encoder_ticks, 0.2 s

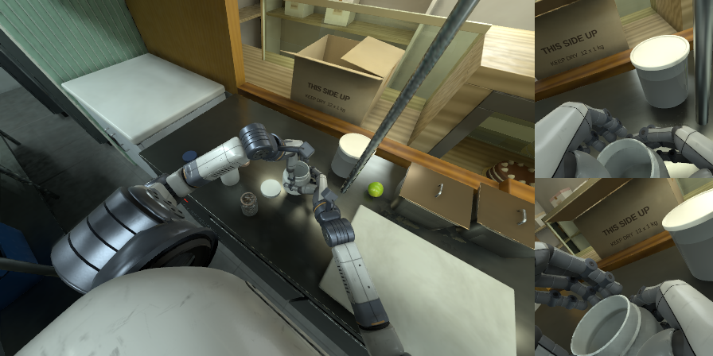R joints 15 6 -49 93 8 -24 85, 430 177 100, 7 94 -35, 100 -7 1, 80, tips 16 2 125, 20 96 125, 3 96 125, -14 96 122, -28 92 108. L joints 11 45 -14 130 35 -77 53, 429 173 142, 10 -31 -94, -99 -16 -5, 79, tips 14 0 125, 21 -93 126, 4 -96 126, -13 -91 122, -27 -90 109. Torso joints 644. Head 37 54. Camera 98 44 575, 46 35 -81, 61 -80 0
2216,2119,1485,3107,2140,1777,3011,80,16,2,125,20,96,125,3,96,125,-14,96,122,-28,92,108,2170,2566,1892,3525,2446,1166,2656,79,14,0,125,21,-93,126,4,-96,126,-13,-91,122,-27,-90,109,644,2472,2667

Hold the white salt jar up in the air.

2216,2119,1485,3111,2140,1775,3012,65,20,67,104,20,57,122,4,76,123,-13,86,122,-28,92,109,2169,2566,1892,3526,2445,1166,2657,96,15,9,124,21,-103,125,4,-104,125,-13,-103,122,-27,-100,105,644,2472,2667
